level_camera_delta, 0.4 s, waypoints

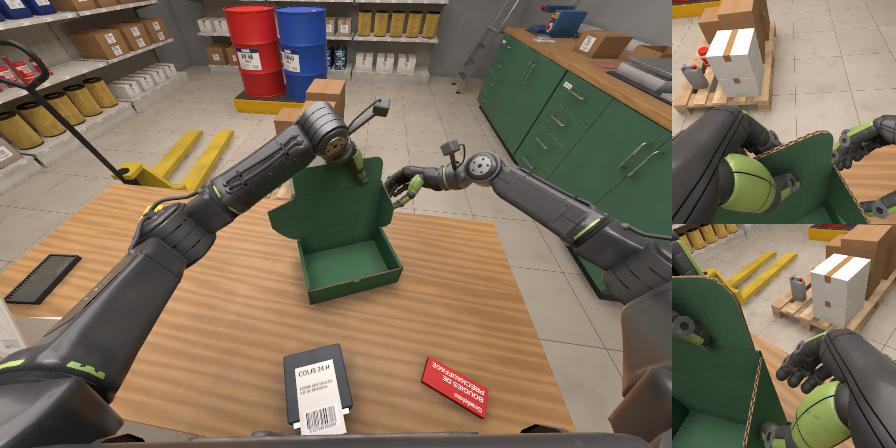R 142 421 472, -68 70 -21, -26 4 96, 43, tips 13 18 124, 21 75 125, 4 76 125, -12 77 122, -28 80 110. L 66 356 474, 47 88 0, 18 -10 -98, 0, tips 16 -41 124, 21 -53 125, 6 -52 124, -12 -52 121, -27 -50 109. Base. Head -1 48. Camera 1414, 0 74 67, 100 0 0

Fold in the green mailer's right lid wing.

R476500492500500500471t504528493i500487497m500494498r500495500l500493500 L501508500499500498500t504464479i498521489m500509495r500503499l500501500 B500500500
